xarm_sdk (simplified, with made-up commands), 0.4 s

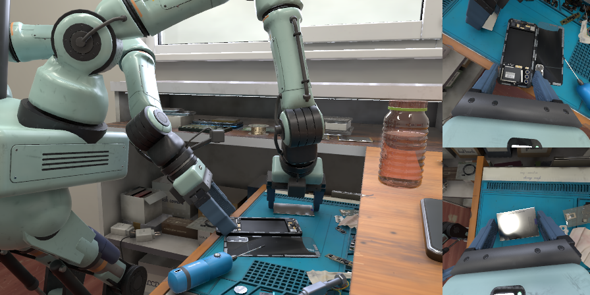R 149 -515 23, 56 14 -82, 24 -97 0, 85. L 7 -415 24, 24 -60 -76, -93 -37 0, 73. Camera -588 -654 290, 90 38 -20, 39 -92 1
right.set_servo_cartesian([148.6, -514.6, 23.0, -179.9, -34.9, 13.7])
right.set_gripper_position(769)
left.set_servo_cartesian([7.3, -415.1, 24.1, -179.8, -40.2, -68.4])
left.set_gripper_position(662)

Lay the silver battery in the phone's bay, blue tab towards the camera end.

right.set_servo_cartesian([144.1, -514.9, 44.8, -187.7, -28.1, 30.1])
right.set_gripper_position(705)
left.set_servo_cartesian([7.2, -415.4, 24.2, -179.8, -40.3, -68.5])
left.set_gripper_position(591)
